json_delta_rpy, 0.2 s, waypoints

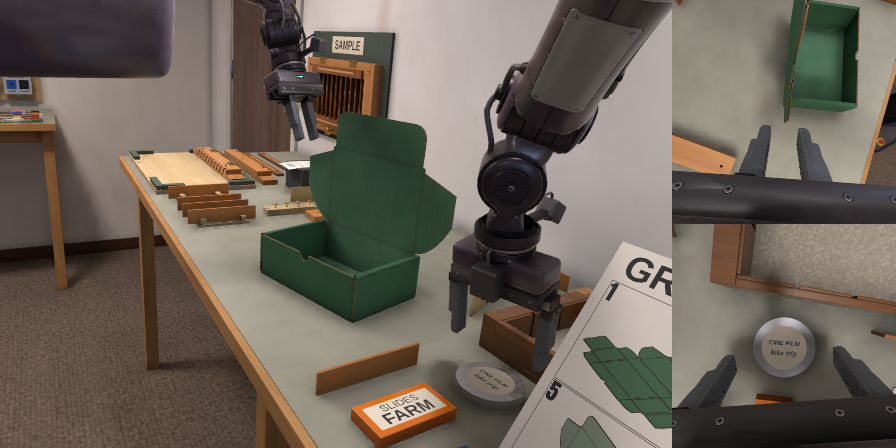R 416 -345 72, 16 0 -99, -2 -100 0, 100. L 574 183 229, -4 -47 -88, -100 2 3, 27. Base. Camera -148 -599 394, 69 65 -31, 70 -71 7

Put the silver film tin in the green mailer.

{"right": {"position": {"x": 0.7, "y": -0.1, "z": -1.0}, "rotation": {"roll": 0.0, "pitch": 0.1, "yaw": 0.0}}, "left": {"position": {"x": 0.7, "y": -0.2, "z": -0.8}, "rotation": {"roll": 0.2, "pitch": 0.0, "yaw": 0.2}}}
